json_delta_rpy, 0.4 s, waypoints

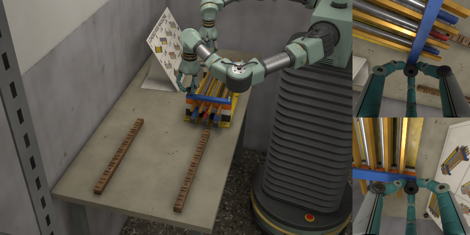R 581 53 134, 0 0 -100, 98 -19 0, 26, tips 0 -21 146, 18 10 146, -18 11 146. L 520 388 133, 0 0 -100, -86 51 0, 26, tips 0 20 146, 19 -11 146, -18 -10 146. Base. Camera -139 1824 1119, 37 -72 -58, -89 -45 0

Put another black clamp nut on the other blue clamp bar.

{"right": {"position": {"x": -0.4, "y": 0.3, "z": -3.6}, "grip": 0.08, "thumb": {"thumb_x": 0.0, "thumb_y": 10.6, "thumb_z": -4.5}, "index": {"index_x": -13.6, "index_y": -7.6, "index_z": -6.6}, "middle": {"middle_x": 12.6, "middle_y": -8.1, "middle_z": -6.7}}, "left": {"position": {"x": -0.6, "y": 0.0, "z": -4.2}, "grip": 0.08, "thumb": {"thumb_x": 1.0, "thumb_y": -11.8, "thumb_z": -5.5}, "index": {"index_x": -13.3, "index_y": 9.6, "index_z": -7.0}, "middle": {"middle_x": 12.9, "middle_y": 6.3, "middle_z": -6.0}}, "base": {"forward": 0.0, "left": -0.1, "turn_left": 0.0}}
